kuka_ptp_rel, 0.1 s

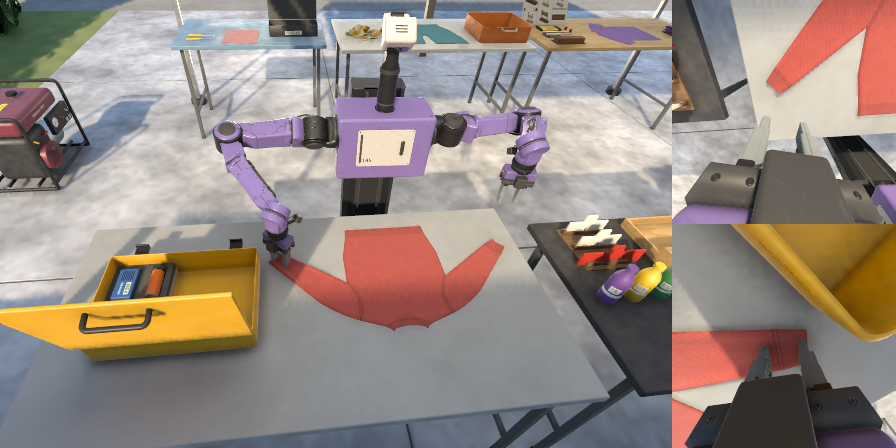R joints 141 86 22 121 -70 -88 97, 394 -377 22, 0 0 -100, -59 -81 0, 40. L joints 78 100 121 130 -29 -129 65, 337 386 212, 0 0 -100, -24 -97 0, 39. Torso joints 702. Base. Camera 1225 -284 999, -71 8 -70, 8 100 3

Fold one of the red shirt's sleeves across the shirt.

R: PTP_REL {A1 -0.39, A2 -0.32, A3 -0.12, A4 -0.14, A5 -0.33, A6 0.74, A7 -0.21}
